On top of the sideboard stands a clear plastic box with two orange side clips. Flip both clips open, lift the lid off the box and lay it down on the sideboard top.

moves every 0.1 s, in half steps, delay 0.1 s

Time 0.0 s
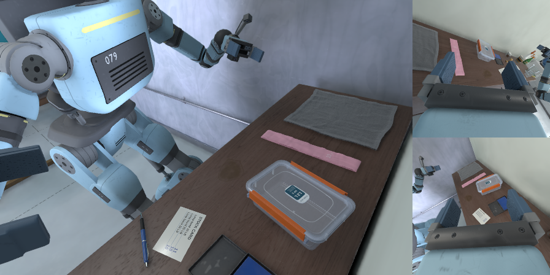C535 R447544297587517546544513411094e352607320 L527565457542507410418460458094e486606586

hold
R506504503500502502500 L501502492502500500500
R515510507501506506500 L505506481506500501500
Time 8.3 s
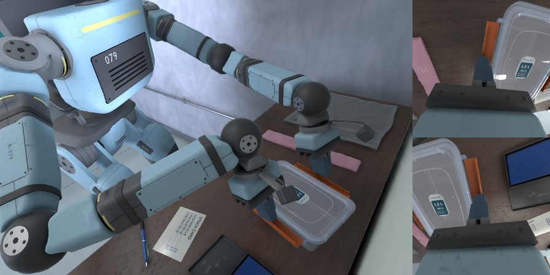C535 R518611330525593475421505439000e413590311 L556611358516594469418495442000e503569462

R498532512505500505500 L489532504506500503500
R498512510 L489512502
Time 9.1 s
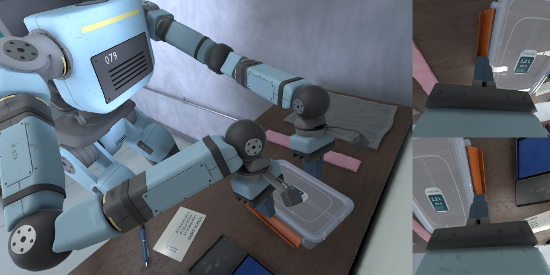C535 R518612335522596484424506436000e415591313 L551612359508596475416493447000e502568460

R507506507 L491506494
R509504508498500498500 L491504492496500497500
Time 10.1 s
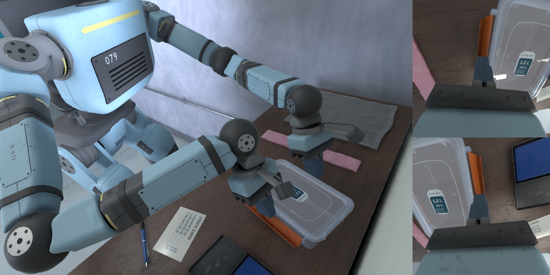C535 R519610332528593474422506438000e414590311 L553610358516593466417493444000e505571465

R515492482500504502500 L512490478
R514496492 L503496484502498498500
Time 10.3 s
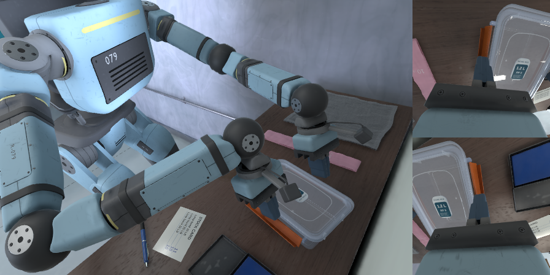C535 R520609330526593474421505439000e415589312 L555609355517593466418494443000e503567461

R512496502 L496496489
R509498506 L491500492
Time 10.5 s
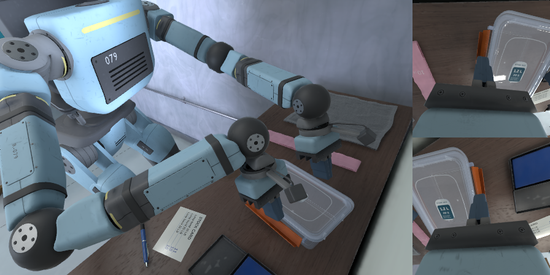C535 R522609330526593474421505439000e417589312 L554609354517593467418495443000e501566459

R507500505 L493500495
R507494505 L491494494
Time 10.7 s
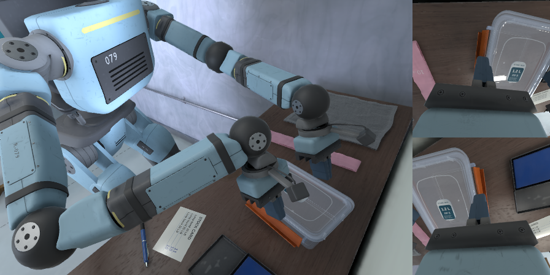C535 R522609330526593473421504439000e417589312 L554609354518593468418496442000e501566458

R505486507 L491486494
R505474507500500498500 L491474494
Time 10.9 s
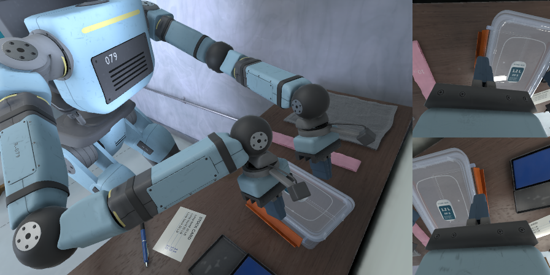C535 R522607330525593473421504439000e418589312 L554608354518593468418496442000e502565459

R505466507 L491466494
R505468507 L491466494
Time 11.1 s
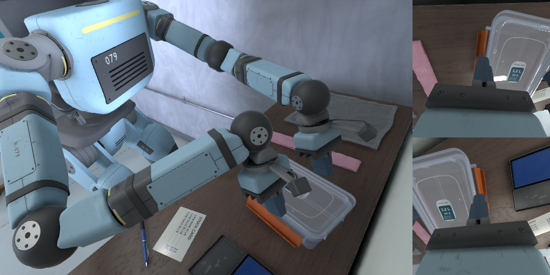C535 R522604330525593472421503439000e419587312 L554604354518593468418496442000e502564459

R505476505 L491474492
R505484505 L491484492
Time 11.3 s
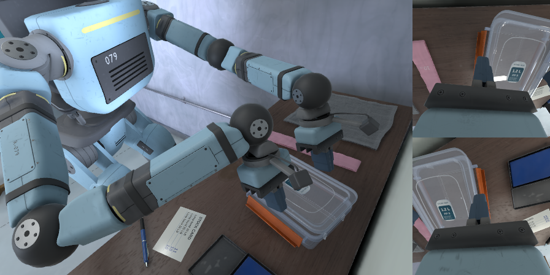C535 R522601330525593472421503439000e419586312 L555601354519593468418496442000e503563459

hold
hold
